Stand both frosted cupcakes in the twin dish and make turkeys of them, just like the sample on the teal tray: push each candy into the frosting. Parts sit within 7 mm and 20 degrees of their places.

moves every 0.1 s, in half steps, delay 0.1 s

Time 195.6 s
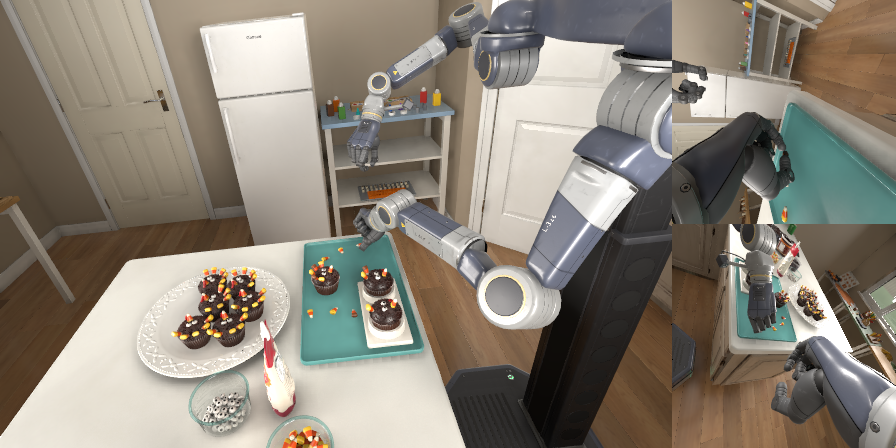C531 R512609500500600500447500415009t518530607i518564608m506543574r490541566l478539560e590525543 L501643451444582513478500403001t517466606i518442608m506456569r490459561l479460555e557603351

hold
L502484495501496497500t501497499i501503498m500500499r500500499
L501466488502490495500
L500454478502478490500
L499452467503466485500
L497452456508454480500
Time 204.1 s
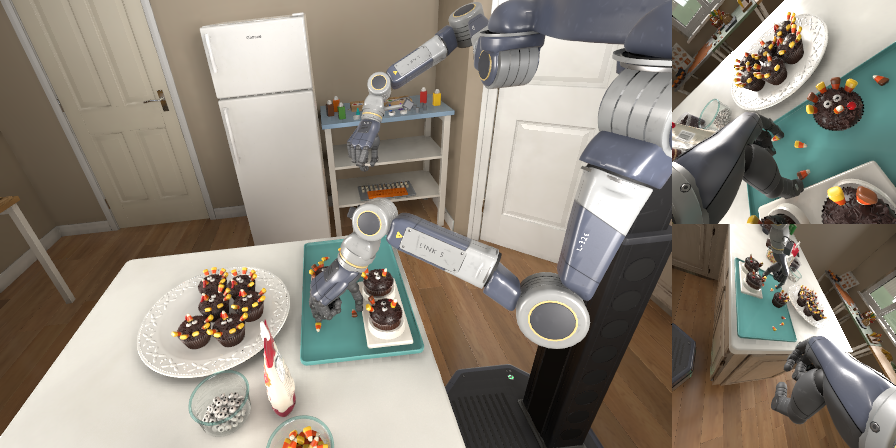C531 R512609500500600500447500415009t518530607i518564608m506543574r490541566l478539560e590525543 L487640386514599502598486513049t515497624i515410626m506457574r490459566l478461560e572609350

L508486494
L504488498
hold
hold
L501500497
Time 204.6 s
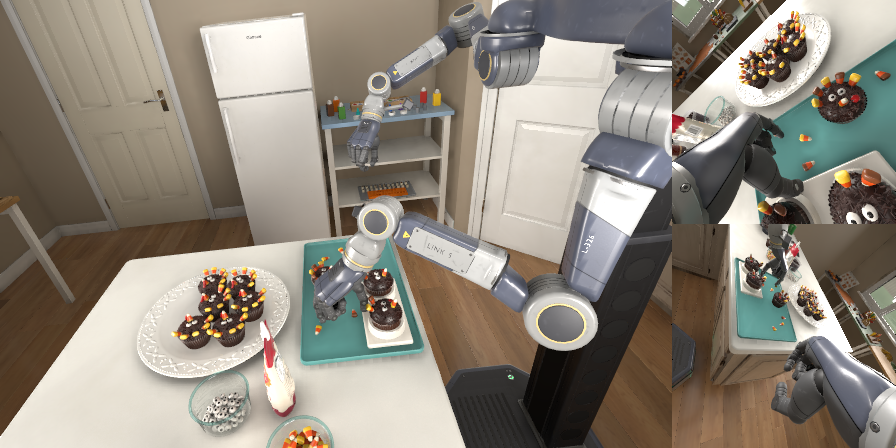C531 R511609500500600500447500415009t518530607i518564608m506543574r490541566l478539560e590525543 L488638385514599502598486513049t515497624i515410626m506457574r490459566l478461560e572609350

L501498497t500499499i500502497
L498484496498502501500t500493494i500511484
L494472497495508503500t501488485i501511482e477490487
L487478496487524505500t500489484i501509486
L481492494479542507500t501491488i502509495
L478502493472556512500t501490494i501511499
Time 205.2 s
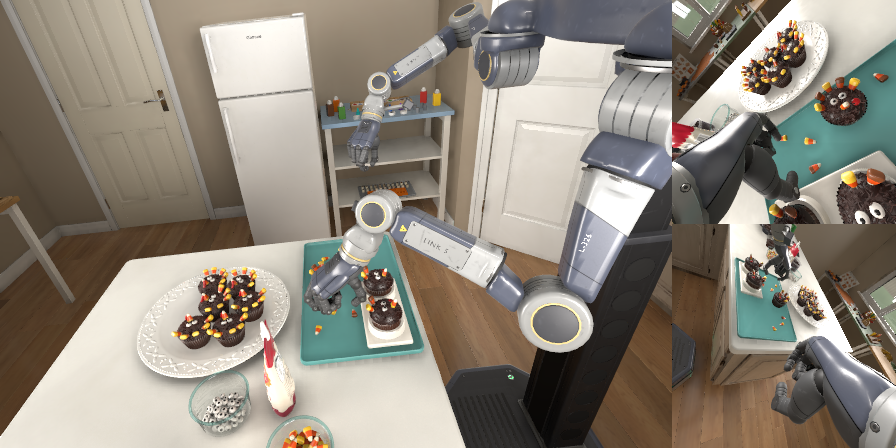C531 R512609500500600500447500415009t518530607i518564608m506543574r490541566l478539560e590525543 L486634384511599493599489501030t516484610i516423608m506457574r490459566l478461560e567607347

L475508491471564518500t501491498i501512500
L477512490472566519500t501490499i500505500
L479516491474564523500t500497501i500501500
L481520490480554522500t499503500i500502499m500500498r500500499l501500498e528504481
L484524490487542518500t500503500i500502500m499500500r500501500l501500500e522502482
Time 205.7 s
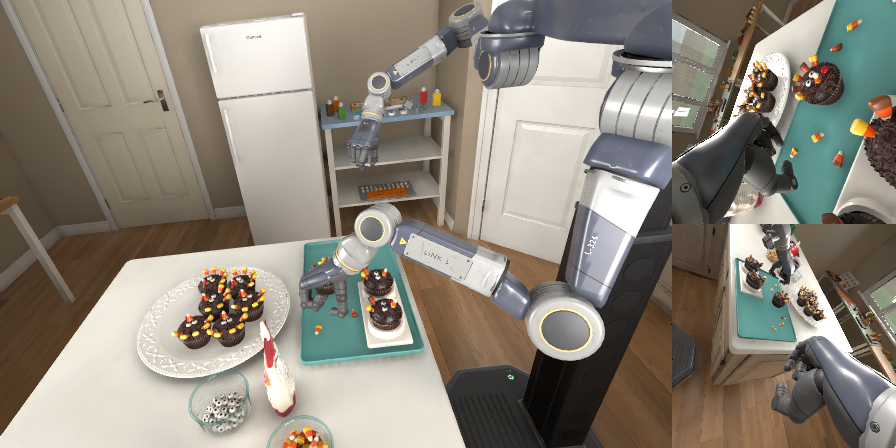C531 R512609500500600500447500415009t518530607i518564608m506543574r490541566l478539560e590525543 L478637381483593468585498448013t517473607i517434608m506457574r490459566l478461560e572608343

L489530492494524510500t500498499
L496528497t501496500m500500501l500500501
L502516499t501495500
Lt500499500i500502499
Lt500499499i501503499m500500497r500499498l500500498
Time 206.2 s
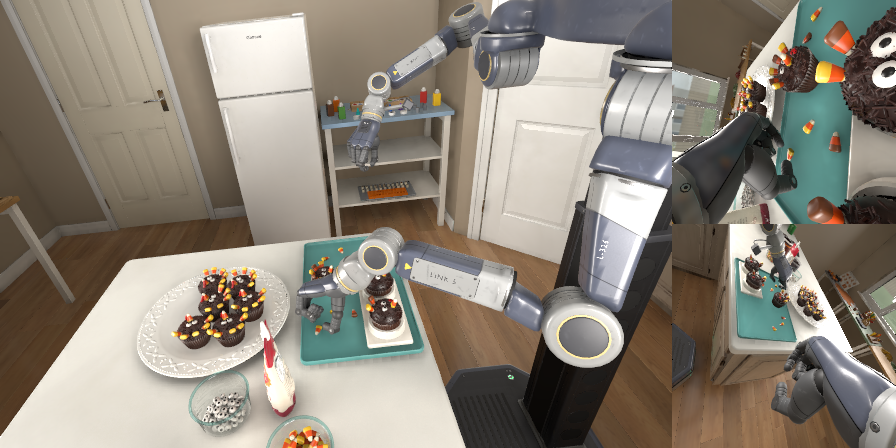C531 R511609500500600500447500415009t518530607i518564608m506543574r490541566l478539560e590525543 L475643380473591468576500435011t517472607i517435608m506457574r490460566l479461560e575608342

Lt500501500i500501500m500499500r500499500l501500500
Lt500498499i500502499m500500499r500500499l500500499
Lt500499500i499499500m500500502r500500501l500500501
Lt500499500i500499500r500500501
L502500499
L502502499t500496501i500504501
L501510502500502500500
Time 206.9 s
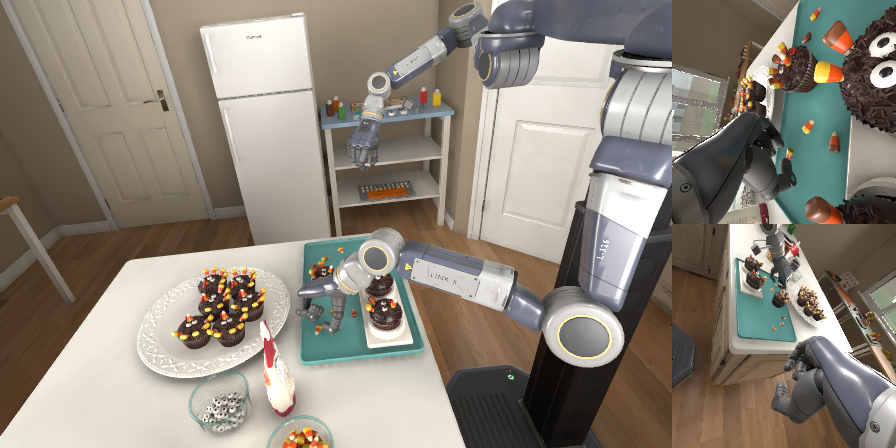C531 R512609500500600500447500415009t518530607i518564608m506543574r490541566l478539560e590525543 L475643380473591468577500436009t517470606i518436607m506457574r490460566l478461560e575608342

L502516504500504500500t500496500i500505500
L502510504t500497500i501506500
Li501506500
L502500499t500498500i501505500
Lt500501498i500502498
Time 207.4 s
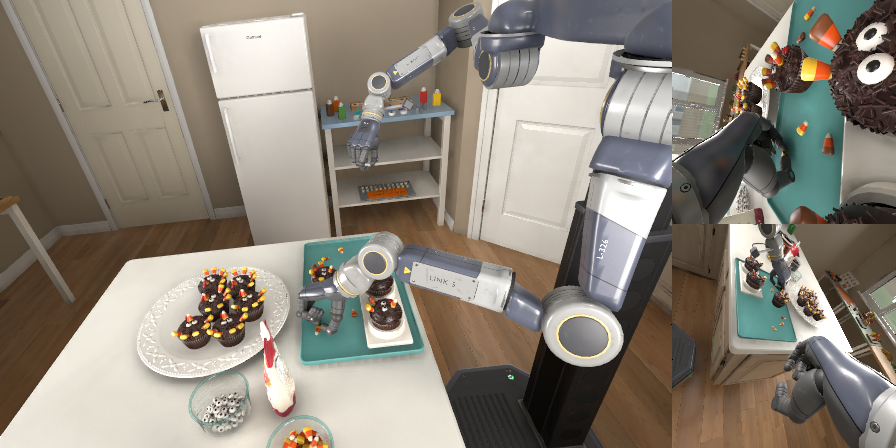C531 R512609500500600500447500415009t518530607i518564608m506543574r490541566l478539560e590525543 L475645381472591468575500434001t517466607i519443609m506457574r490460566l478461560e575608342

Lt500499498m500500497r500500498l501500498
Lt501499498r500500497
L501498497t501496499i501503499m500500497l501500497
L501494497m500500497r500500497
L502488499
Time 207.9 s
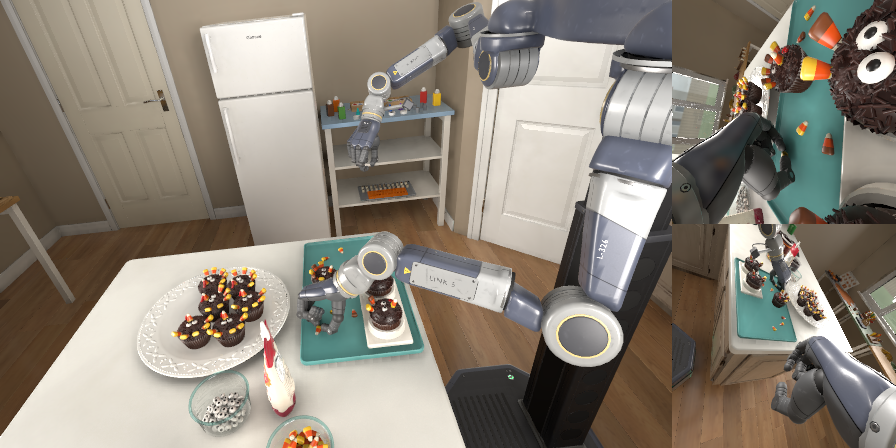C531 R512609500500600500447500415009t518530607i518564608m506543574r490541566l478539560e590525543 L475645381473591468575500434002t518466606i519443608m506457571r490460563l479461557e575608342

L504484498t500498499m500500498r500499498l500499498
L504488498
hold
hold
L501498497
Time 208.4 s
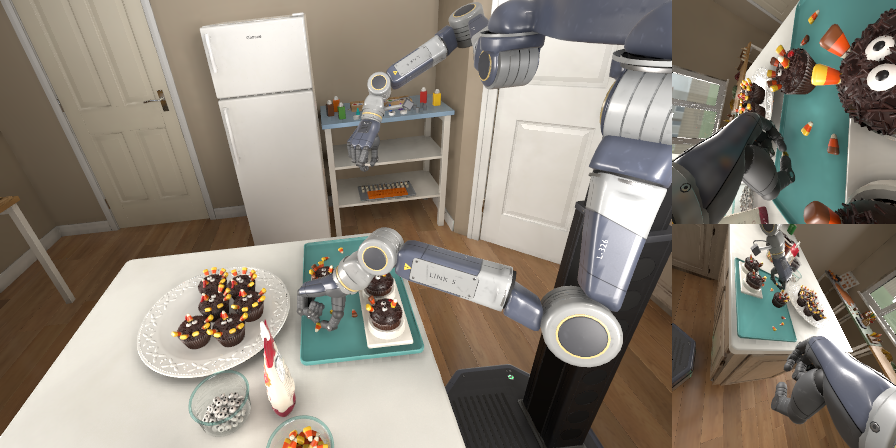C531 R512609500500600500447500415009t518530607i518564608m506543574r490541566l478539560e590525543 L475643381472591468575500434002t518466607i519443609m506457569r490459561l479460555e574608342

hold
Lt500497499i500504498m500500499r500500499e502502508
Le507506517
Ll500500499e508508520
L504490500
L506472499503498501500
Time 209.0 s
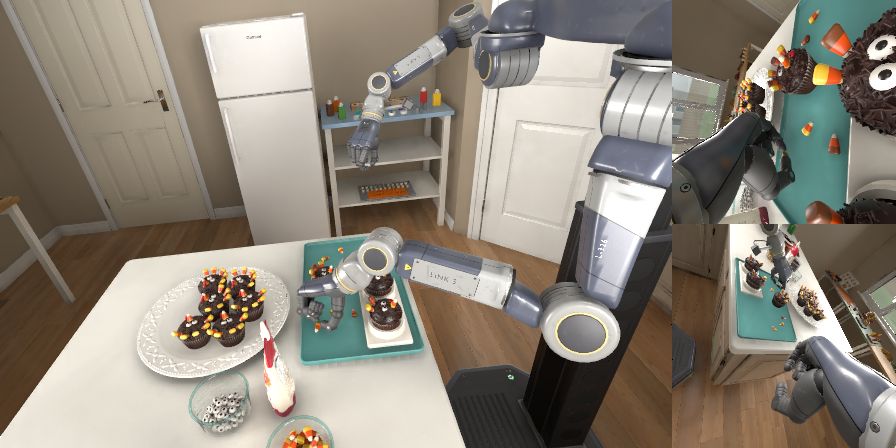C531 R512609500500600500447500415009t518530607i518564608m506543574r490541566l478539560e590525543 L475642381473591468575500434002t518467607i518444609m506457568r490459560l478460554e576609345

L513456500512494498500
L524444503522488495500
L537442506533482494500
L548446509545474495500
L556454512551468498500
